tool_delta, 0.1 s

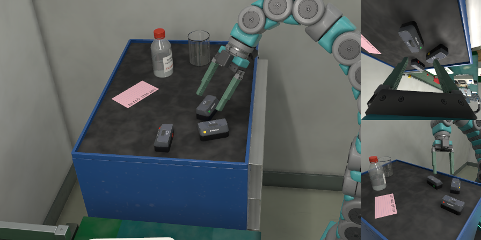R 28 759 1069, -52 81 -28, 62 12 -78, 69. Camera 1686, -4 61 79, 100 7 0

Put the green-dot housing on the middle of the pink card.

R514480496494491485500
